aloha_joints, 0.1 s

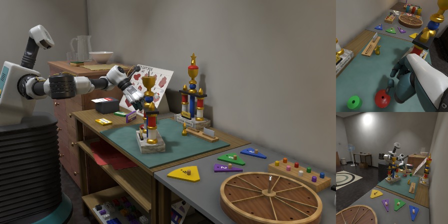R joints 20 100 124 52 -90 141, 531 -519 834, 47 -5 -88, -10 -100 0, 0, tips 18 34 107, 19 54 108, 6 43 75, -9 40 66, -22 39 60. Torso joints 77. Base. Camera -230 -1712 1210, 58 77 -27, 80 -60 0
[0.357, 1.744, 2.156, 0.915, -1.576, 2.463, 0.00, 0.018, 0.034, 0.107, 0.019, 0.054, 0.108, 0.006, 0.043, 0.075, -0.009, 0.040, 0.066, -0.022, 0.039, 0.060, 0.077, 0.000, 0.000, 0.000]

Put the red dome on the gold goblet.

[0.357, 1.744, 2.156, 0.914, -1.576, 2.462, 0.00, 0.018, 0.038, 0.106, 0.020, 0.051, 0.107, 0.006, 0.043, 0.075, -0.009, 0.040, 0.066, -0.021, 0.039, 0.060, 0.077, 0.000, 0.000, -0.001]
